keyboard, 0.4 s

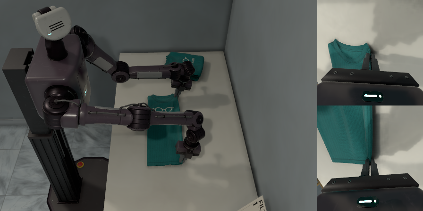R 100 1373 907, -25 97 -1, 97 25 3, 4. L 89 1376 1354, -26 97 -1, 97 26 2, 4. Base. Camera 1402, -1 73 68, 100 1 0

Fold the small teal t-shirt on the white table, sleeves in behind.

R> d2 x3 L> d1 f1 x4
